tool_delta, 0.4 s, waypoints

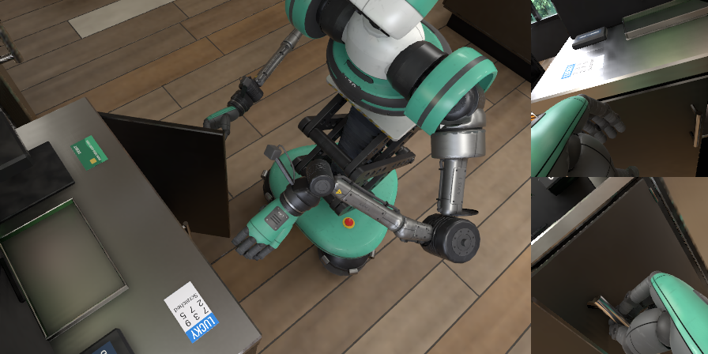R -94 958 679, 3 27 -96, -100 -1 -4, 0, tips 14 42 123, 19 49 123, 5 49 123, -13 54 122, -28 51 109. L 2 825 354, -33 94 13, 61 10 79, 45, tips 15 -16 124, 21 -77 126, 4 -76 125, -12 -76 122, -28 -80 109. Camera 1654, 4 85 52, 100 -5 0

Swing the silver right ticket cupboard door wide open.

R470511394509504499500t506535480i500485492m500494496r501494497l501498499 L520502564517541473490t500495500i500506500m500505500r500505500l500507500
